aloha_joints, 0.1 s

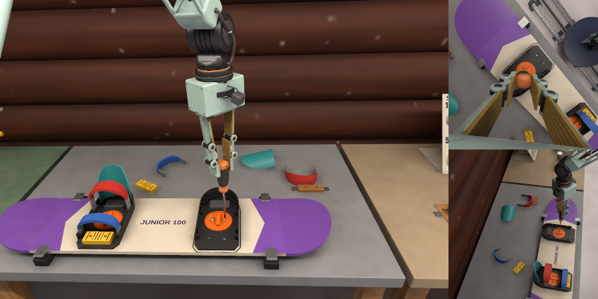R joints 27 27 112 -5 43 116, 621 -318 247, -5 -3 -100, -65 76 1, 32. Torso joints 145. Camera -93 -367 717, 86 5 -51, 4 -100 -3
[0.466, 0.476, 1.949, -0.079, 0.747, 2.032, 0.18, 0.145]

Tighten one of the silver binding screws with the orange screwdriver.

[0.462, 0.464, 1.970, -0.093, 0.717, 1.672, 0.10, 0.145]
